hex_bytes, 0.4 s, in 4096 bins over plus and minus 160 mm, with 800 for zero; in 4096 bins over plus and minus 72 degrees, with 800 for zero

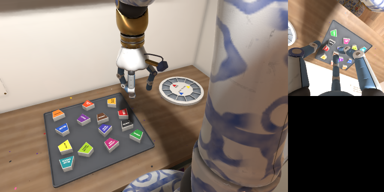R -24 350 455, 0 100 0, -89 0 -45, 40, tips 0 -53 147, 13 8 147, -13 8 147. Base. Camera 1385, 2 63 78, 100 -3 0

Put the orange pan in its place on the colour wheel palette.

5B2A5B9868067FF811B8D800800800800800800800800800800800800
